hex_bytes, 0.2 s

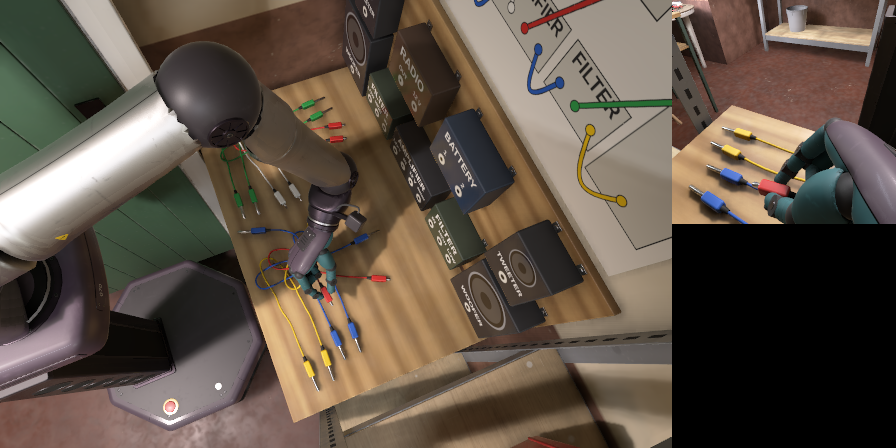R 9 826 128, 35 76 -54, -84 0 -54, 1, tips 17 36 124, 16 59 125, 6 45 62, -10 43 56, -22 42 51. Base. Camera 892, 4 95 30, 100 -4 0

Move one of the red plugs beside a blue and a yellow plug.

7AF8E28656D67FF964FFF800800800800800800800800800800800800800800800800800800
